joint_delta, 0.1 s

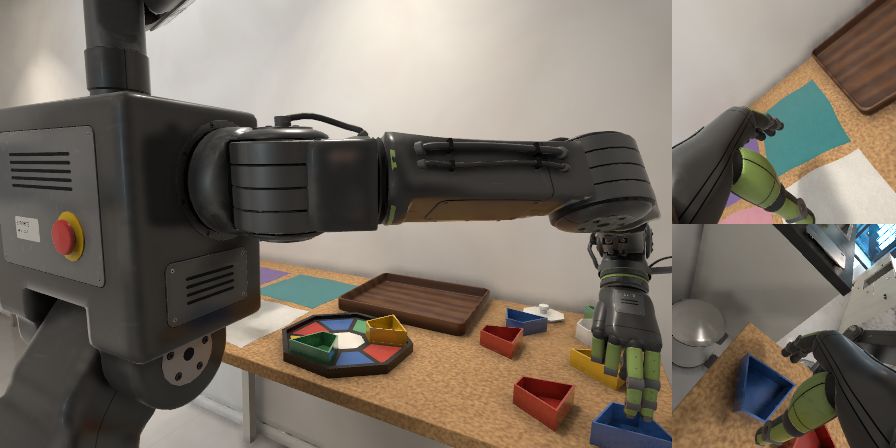R joints 93 56 -121 51 -77 106 -11, 400 -554 77, 0 1 -100, -100 -3 0, 90, tips 15 -6 124, 23 99 125, 6 99 126, -10 40 66, -21 39 60. L joints 55 32 -33 106 37 -102 37, 546 196 211, 0 0 -100, -100 0 0, 96, tips 15 12 123, 21 -106 124, 4 -106 125, -13 -107 122, -28 -104 102. Torso joints 412. Base. Camera -263 -453 386, 86 49 -14, 50 -87 1

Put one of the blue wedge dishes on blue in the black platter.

R486496501493502489497499t500500500i500500500m500500500r500500500l500500500 B500500500
